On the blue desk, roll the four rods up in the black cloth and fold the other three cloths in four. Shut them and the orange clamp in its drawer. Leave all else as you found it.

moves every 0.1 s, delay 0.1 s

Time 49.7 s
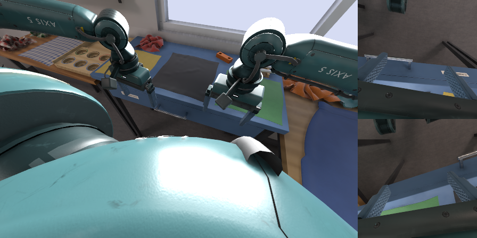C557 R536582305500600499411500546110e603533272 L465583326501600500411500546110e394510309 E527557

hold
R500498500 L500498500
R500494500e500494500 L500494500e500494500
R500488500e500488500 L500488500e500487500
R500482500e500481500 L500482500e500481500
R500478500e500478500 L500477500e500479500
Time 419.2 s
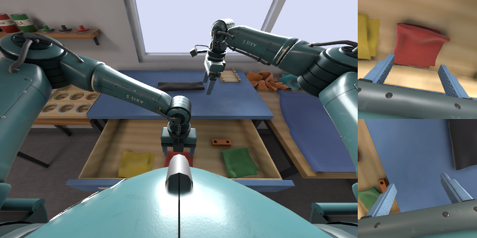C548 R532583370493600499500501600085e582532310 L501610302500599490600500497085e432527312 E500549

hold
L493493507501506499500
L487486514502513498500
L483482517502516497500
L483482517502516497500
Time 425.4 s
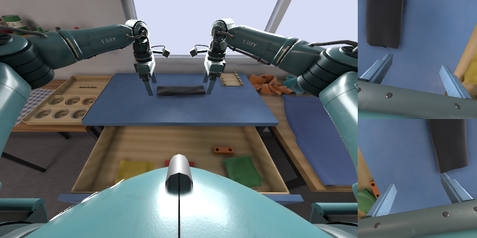C548 R532582370493600499500501600085e582532310 L470581370509600500500500400091e421526309 E500549

B506500500
B506500500
B506500500
B505500500
B505500499
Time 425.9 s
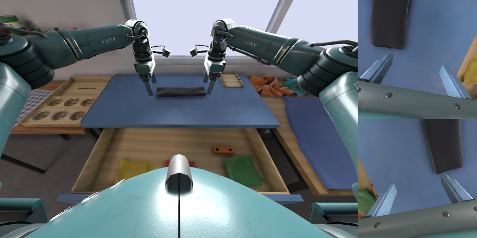C548 R532582370493600499500501600085e582532310 L470581370509600500500500400091e421526309 E500549

B506500499
B506500500
B506500500
B505500500
B505500500
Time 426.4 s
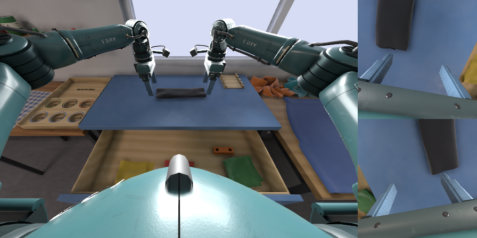C548 R532582370493600499500501600085e582532310 L470581370509600500500500400091e421526309 E500549

B505500500
B506500500
B505500500
B505500500
B504500500
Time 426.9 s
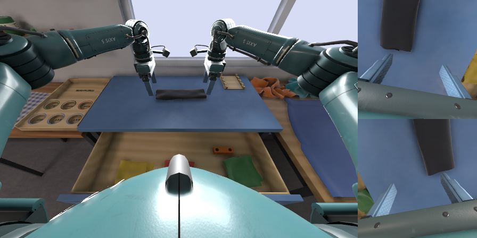C548 R532582370493600499500501600085e582532310 L470581370509600500500500400091e421526309 E500549

B504500500
B504500500
B504500500
B504500500
B503500500
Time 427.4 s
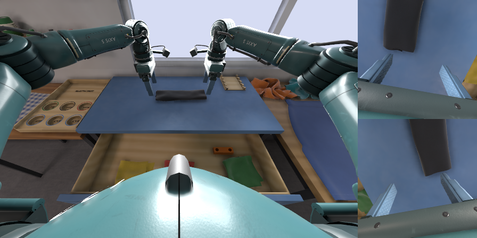C548 R532582370493600499500501600085e582532310 L470581370509600500500500400091e421526309 E500549

B503500500
hold
B502500500
hold
B502500500
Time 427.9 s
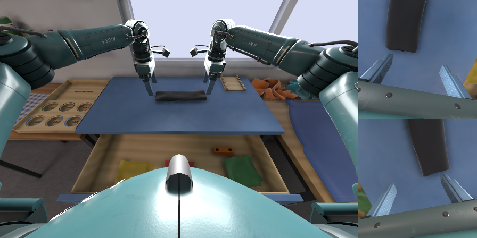C548 R532582370493600499500500600085e582532310 L470581370509600500500500400091e421526309 E500549

hold
hold
hold
B502500500
B504500500
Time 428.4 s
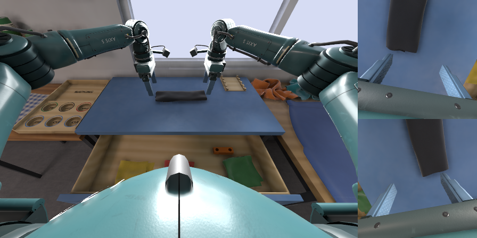C548 R532582370493600499500501600085e582532310 L470581370509600500500500400091e421526309 E500549

hold
hold
hold
R499509509500500501503 L503509508500500500503
R497519518500500501507 L507519517500500500507
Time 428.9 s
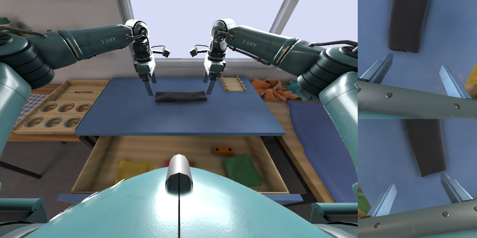C548 R532582370493600500500500600086e582532310 L470581370509600500500500400091e421526310 E500549

R496525523500500501500 L509524522
R497523521501500501500 L509522521501500501500
R498521513 L506520513
R499521506 L504520506
R498520502 L502519502
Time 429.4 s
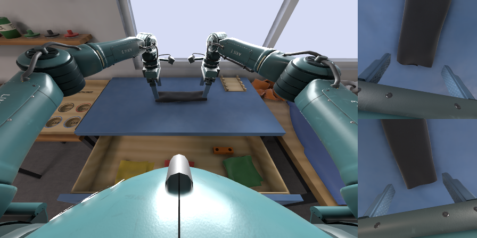C548 R530594379491600500500500600092e572537313 L474593378508600500500500400098e433533313 E500549

R499519501 L503519501
R500517501 L502518501
R500515500 L501515500
R499509500 L500508500
hold
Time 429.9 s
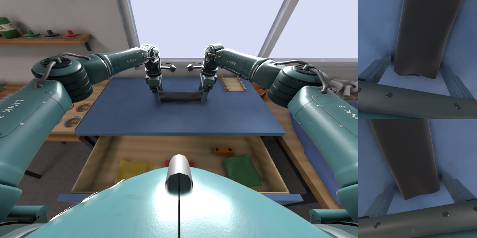C548 R530603379491600500500500600092e570542313 L475602379508600500500500400098e435538313 E500549

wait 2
R500500500 L500501500
R500501500 L500502500
R500502500 L500503500
R500503500 L500503500
R500503500 L500502500
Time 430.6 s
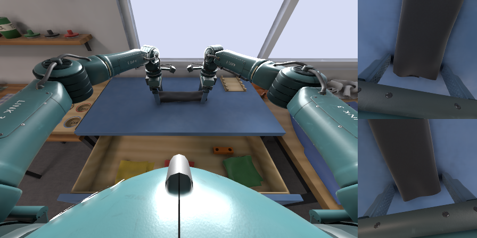C548 R530604379491600500500500600092e570543313 L475602379508600500500500400098e435539313 E500549

R500503500 L500502500
R500503500500500500487 L500503500500500500485
hold
hold
hold
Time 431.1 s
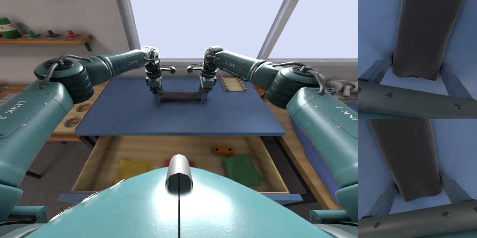C548 R530604379491600500500500600079e570543313 L475603379508600500500500400089e435539314 E500549

R500503502
hold
R500503502501500500486 L500502501500500499490
L500502501500500499490
L500503501500500500490
hold
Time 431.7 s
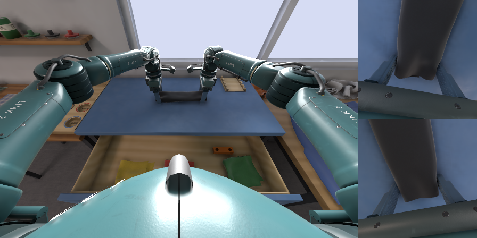C548 R530604379492600499500501600066e570543313 L475603379509600500500500400074e435539314 E500549

L500503500500500500497
L500502500
hold
L500503501
R500502502501500500490 L500503501500500500490
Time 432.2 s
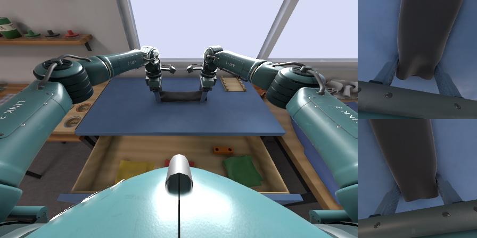C548 R530604379491600499500501600066e570543313 L475603379509600500500500400066e435539313 E500549

R500502502501500500490 L500503501500500500490
R500503502501500500490 L500502501500500500494
hold
hold
L500503500
hold
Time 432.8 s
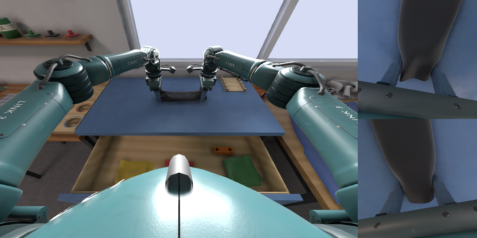C548 R530604379492600500500500600051e570543313 L475603379509600500500500400052e435539314 E500549

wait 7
R500502502501500500490 L500502501500500500490
R500501501501500500490 L500501501500500500490
R500501501501500500490 L500501501500500500490
R500502501501500500490 L500502501500500500490
R500502501500500500490 L500502501500500500490
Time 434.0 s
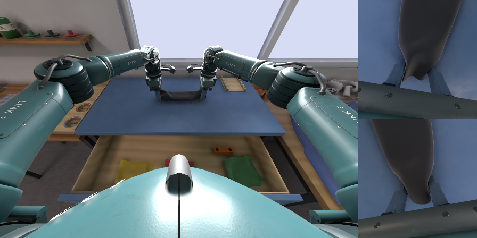C548 R530604379492600500500500600038e570543313 L475603379509600500500500400042e435539313 E500549

R500502501500500500490 L501502500500500500490
R500502501500500500490 L501502500500500500490
R500502501501500501490 L500502500500500500490
R501502501500500501490 L500502501500500500490
R501502501500500500493 L500502501500500500492
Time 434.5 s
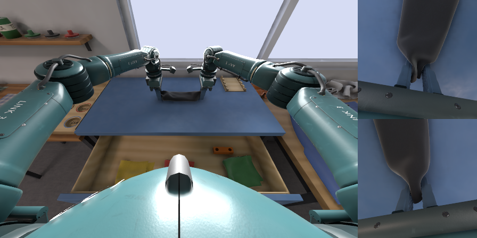C548 R530604379491600500500500600013e570543313 L475603379508600500500500400017e435539313 E500549

R501502501500500499494 L500502501500500500492
L499502501500500500493
L499503501500500500494
L499503500500500500494
L499503500500500500494
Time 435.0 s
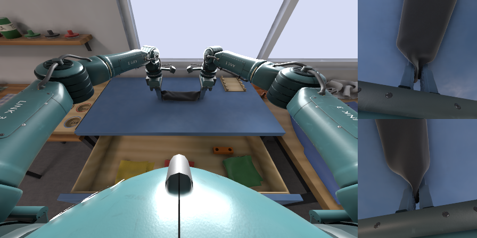C548 R530604379491600500500500600008e570543313 L475603379509600500500500400012e435539314 E500549

L499503501500500500495
R501501501 L498501501
R501500501 L499499500
hold
R501498501 L498498501
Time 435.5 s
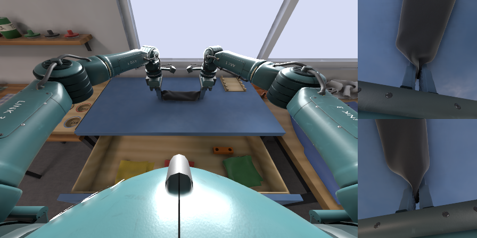C548 R530604379491600500500500600008e570543313 L475602379509600500500500400008e435539313 E500549

R501496501 L498496501
R501493500 L499493500
R501491500 L499491500
R501490500 L499490500
R501490500 L498491500
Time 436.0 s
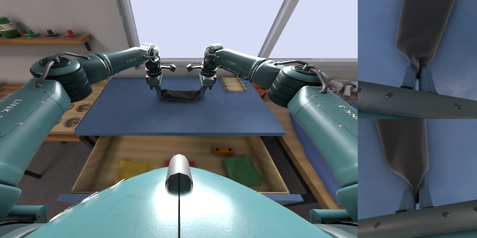C548 R529602379492600500500500600007e570542313 L476600379509600500500500400008e434538313 E500549

R500491500 L500491500
R500490500 L500491500
R500491499 L501491500
R500491499 L500491500
R500492500 L500491500
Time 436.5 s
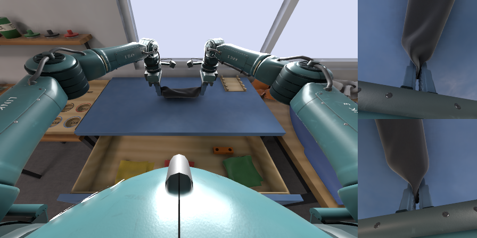C548 R530598379492600500500500600007e571540313 L475596379509600500500500400007e434536313 E500549

R500494500 L500494500
hold
hold
hold
R500494497 L500494497
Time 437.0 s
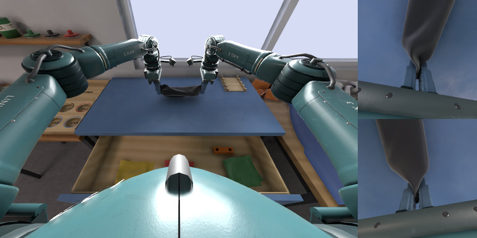C548 R530596379492600500500500600007e571539313 L475594379509600500500500400007e434534313 E500549

R499489495500500501500 L499490495
R499485494 L499486494500499500500
R499487493 L499488493
R499490488 L499490488
R500492482 L499493482
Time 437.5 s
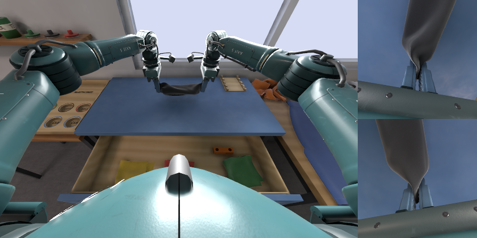C548 R529591377491600500500500600007e574536312 L475589376509600500501500400007e431532312 E500549

R500493479 L499494479
R500494478 L500495478
R499497474 L500496474
R500499470 L500499470
R500500467 L499500467
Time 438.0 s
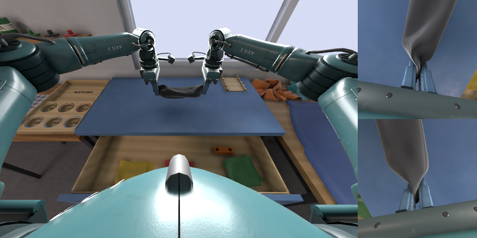C548 R529588366491600500500500600007e584535309 L475586366509600500501500400007e420529309 E500549

R500500467 L499500467
R500499467 L499499467
R500499467 L500499467
R500500467 L500499467e484494491
R499500468 L500500467
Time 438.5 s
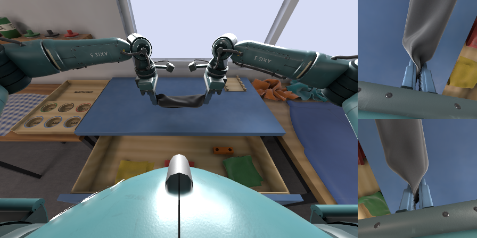C548 R529588349491600500500500600007e596535304 L475586349509600501501501400007e409527305 E500549

R500500468 L500500467
R500499467 L499500467
R500500467 L500499467
R499500468 L500499468
R500500467e511496492 L500499468
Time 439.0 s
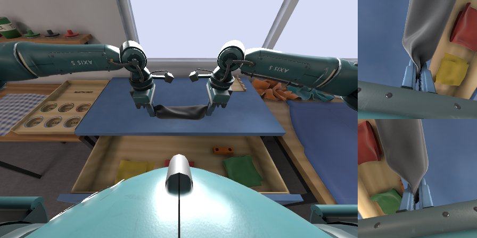C548 R529588332491600500500500600007e603535300 L475586332508600501501501400007e402525300 E500549

R500500468 L500499468
R500501471500499500500 L499501471500500500500
R500504474501499500500 L499504474501500500500
R500504476 L499504476
R500505476501500500500 L500504475501500500500
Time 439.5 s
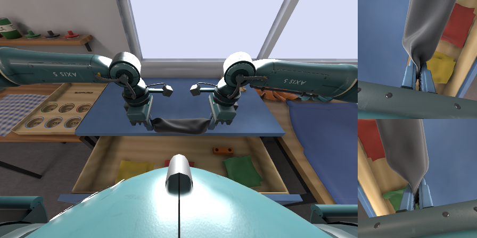C548 R529589316491600501499499600007e607535296 L475588316508600501501501400007e398525297 E500549

R500505476502500500500 L500504476501500500500e498498497
R500505477 L500505477501500500500e497496497
R500509482501500500500 L500509482501500500500
R500513489 L500513488
R500516492 L500516491501500500500
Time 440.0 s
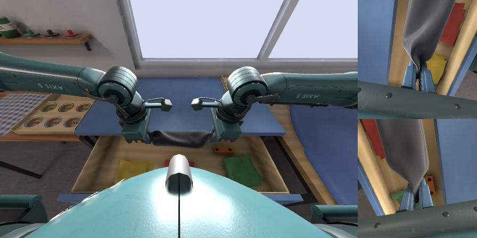C548 R529592305491600504499496600007e609536295 L475590305508600504501504400007e397524296 E500549

R500515492501500500500e501504500 L500515493
R500515492 L500515492
R500516493 L500516493
R500518495 L500518495
R500520498 L500520497
